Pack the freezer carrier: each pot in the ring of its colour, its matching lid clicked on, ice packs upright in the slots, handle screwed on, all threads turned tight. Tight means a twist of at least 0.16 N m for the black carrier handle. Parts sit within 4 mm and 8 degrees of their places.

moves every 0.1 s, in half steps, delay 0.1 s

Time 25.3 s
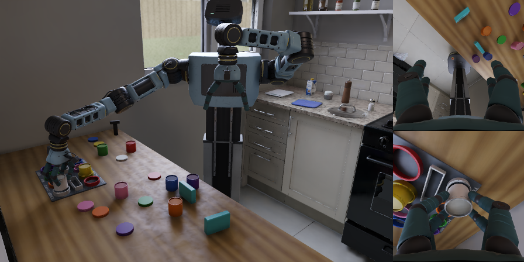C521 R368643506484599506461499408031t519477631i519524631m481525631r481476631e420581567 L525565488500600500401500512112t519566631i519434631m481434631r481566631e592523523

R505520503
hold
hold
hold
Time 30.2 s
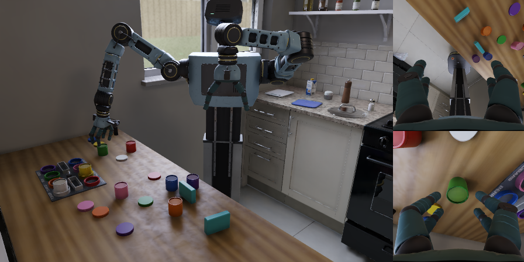C521 R383640597481598508461500408061t518461631i519538631m481538631r481462631e419516610 L525565488500600500401500512112t519566631i519434631m481434631r481566631e592523523

R503552505t500505500i500495500m500495500r500505500
R502540502t500505500i500495500m500495500r500505500
R504522503t500505500i500495500m500495500r500505500
R504508503t500505500i500495500m500495500r500505500
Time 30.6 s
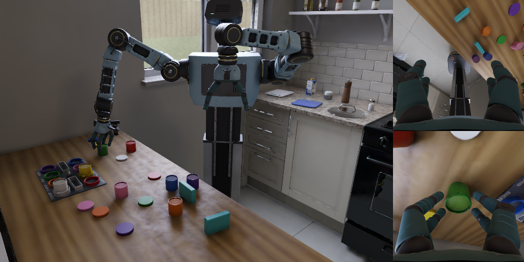C521 R383648597481598508461500408050t518467631i519533631m481533631r481467631e415522608 L525565488500600500401500512112t519566631i519434631m481434631r481566631e592523523

Rt500505500i500495500m500495500r500505500
Rt500505500i500495500m500495500r500505500
Rt500505500i500495500m500495500r500505500
Rt500505500i500495500m500495500r500506500
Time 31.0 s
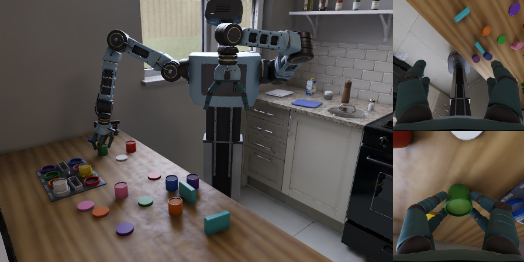C521 R383649597481598508461500408038t518473631i519527631m481528631r481472631e415523608 L525565488500600500401500512112t519566631i519434631m481434631r481566631e592523523

Rt501500500i500499500m500499500r500506500
R502496500t500504498i500494498m500494498r500506498
R501484496t500508497i500487496m500487496r500512496
R494470489m500486496
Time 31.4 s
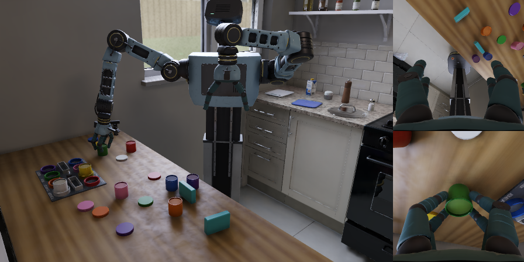C521 R383649597481598508461500408036t519475631i519526631m481527631r481475632e415523608 L525565488500600500401500512112t519566631i519434631m481434631r481566631e592523523

R481456470
R470450447m500488497
R458454424t500508498i500486496m500486496r500512496
R446460410498500500500t500509498i500485496m500484496r500514496
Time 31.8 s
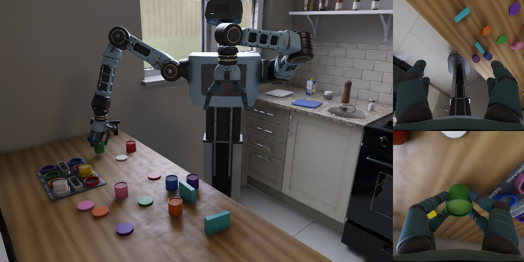C521 R380642592481598508461500408033t519476630i519525631m481525631r481476631e417520609 L525565488500600500401500512112t519566631i519434631m481434631r481566631e592523523

R440468402t500510497i500483495m500483495r500515495
R439476398498500500500
R441482399
R441486399498500500500
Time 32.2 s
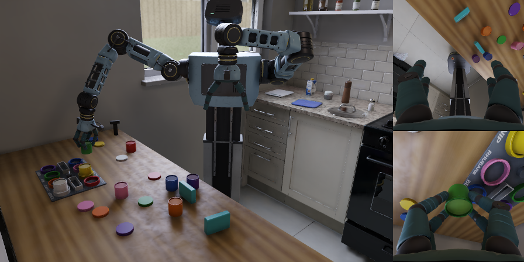C521 R369637575482598508461500408032t519476630i519524631m481525631r481477631e413525609 L525565488500600500401500512112t519566631i519434631m481434631r481566631e592523523

R439492396
R439496396
R437500396
R435504404
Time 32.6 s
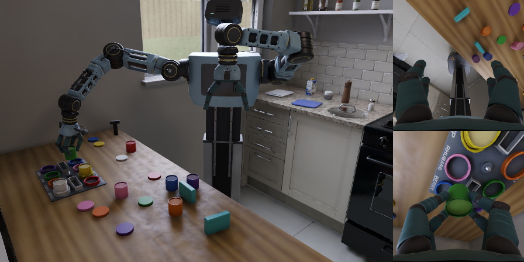C521 R358635555483598508461500408032t519476630i519524631m481525631r481477631e407541604 L525565488500600500401500512112t519566631i519434631m481434631r481566631e592523523

R443514419498502502500
R458524435
R479526451
R494522470501500504500
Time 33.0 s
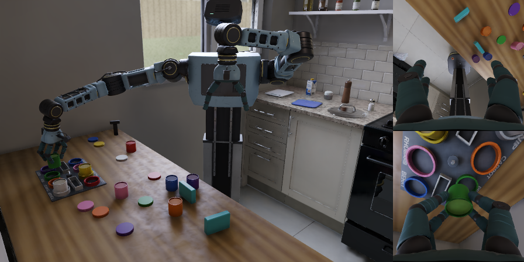C521 R347637540484599507460500408032t519476630i519524631m481525631r481477631e408571592 L525565488500600500401500512112t519566631i519434631m481434631r481566631e592523523

R498512489
R500504500
hold
hold
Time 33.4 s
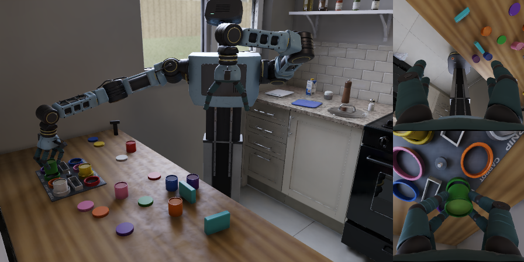C521 R346640535483598507460500408032t519476630i519524631m481525631r481477631e411575585 L525565488500600500401500512112t519566631i519434631m481434631r481566631e593523523

hold
hold
hold
hold
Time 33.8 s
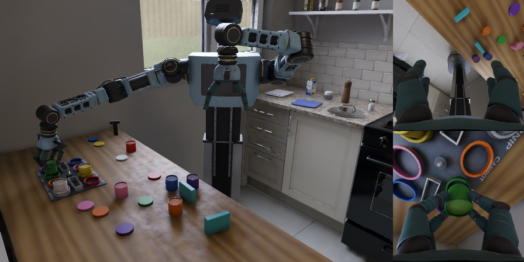C521 R346641535483598507460500408032t519476630i519524631m481525631r481477631e410575585 L525565488500600500401500512112t519566631i519434631m481434631r481566631e593523523

R505494505
hold
hold
hold
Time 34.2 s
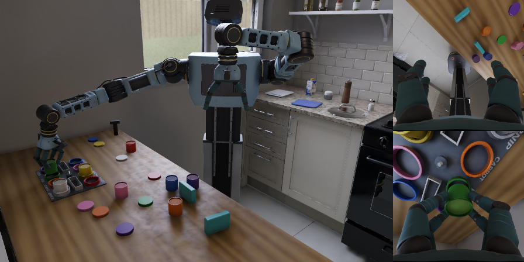C521 R346640536483598507460500408032t519476630i519524631m481525631r481477631e410575585 L525565488500600500401500512112t519566631i519434631m481434631r481566631e593523523

R503506505
R503518505500500502500
R505528505
R504530503
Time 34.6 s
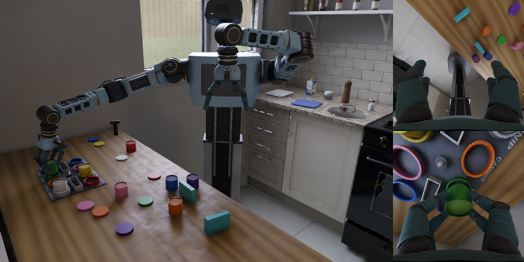C521 R346642536483598507460500408032t519476630i519524631m481525631r481477631e411575585 L525565488500600500401500512112t519566631i519434631m481434631r481566631e593523523

R504526503
R504520503
hold
Rt499509498i501483495m501483495r501515495
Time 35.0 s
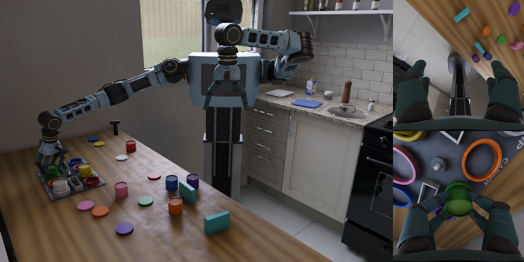C521 R346647536482598507460499408032t519476630i519524631m481525631r481477631e412578583 L525565488500600500401500512112t519566631i519434631m481434631r481566631e593523523

hold
Ri501483495m501483495r501515495
Ri501483495m501483495r501515495
Rt500507499i501487497m501487497r501511497
Rt500503499i500496499m500496499r500504499
R504494503t500499500i500501500m500501500r500499500
Rt500497500i500503500m500503500r500497500
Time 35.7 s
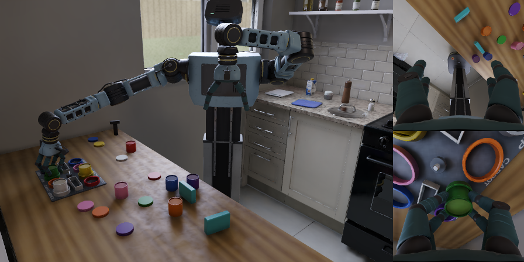C521 R346648536482598507460499408034t519475631i519525631m481525631r481476631e412578583 L525565488500600500401500512112t519566631i519434631m481434631r481566631e592523523

R503492505t500495500i500505500m500505500r500495500
R503490505t500482500i500517500m500517500r500482500
R505488505t500472500i500528500m500528500r500471500
R505484503t500465500i500536500m500535500r500464500
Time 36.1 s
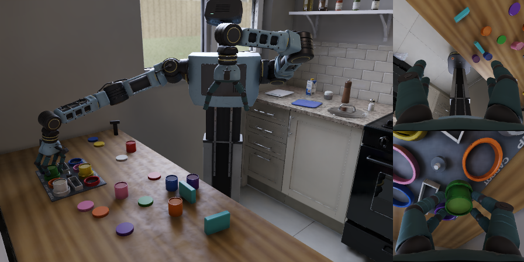C521 R346647536482598507460499408055t519464631i519535631m481535631r481466631e411577584 L525565488500600500401500512112t519566631i519434631m481434631r481566631e593523523

R504482503t500476500i500527499
R504480503
R504480503t500496500
R508480502t500499500
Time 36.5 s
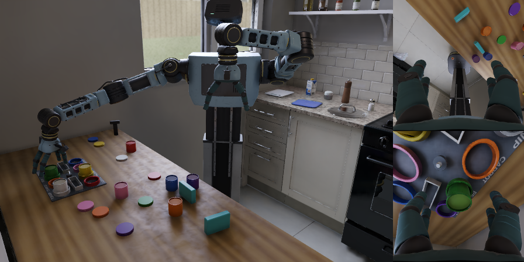C521 R346644536482598507460499408112t519435631i519565631m481565631r481435631e411576585 L525565488500600500401500512112t519566631i519434631m481434631r481566631e592523523

R510482502500498502500
R516486503500488502500
R520492504501476504500
R522494502501464504500
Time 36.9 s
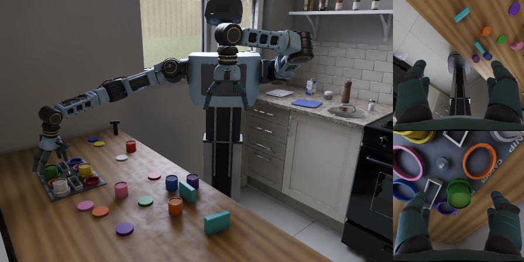C521 R348641536481598506464499407112t519434631i519566631m481566631r481434631e410575588 L525565488500600500401500512112t519566631i519434631m481434631r481566631e592523523

R522496502501460504500
R524498503501458504500
R524498503501458504500
R524498503501458506500
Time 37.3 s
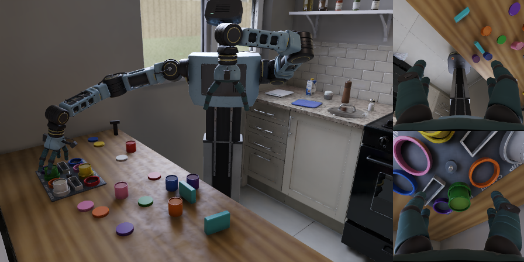C521 R351641536476597502488499401112t519434631i519566631m481566631r481434631e408571595 L525565488500600500401500512112t519566631i519434631m481434631r481566631e592523523

R522496502501458506500
R522498502499458506500
R524498501499458504500
R524500503499458504500
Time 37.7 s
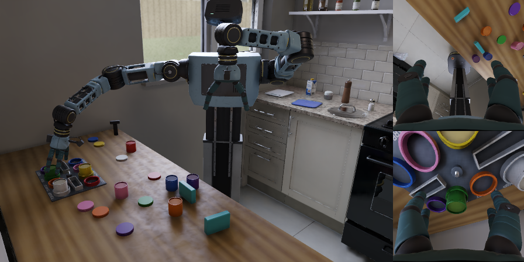C521 R354641536472596495515500401112t519434631i519566631m481566631r481434631e406562600 L525565488500600500401500512112t519566631i519434631m481434631r481566631e592523523

R522500502499458504500
R522500502499458506500
R520500502497460505500
R520504504497460505500
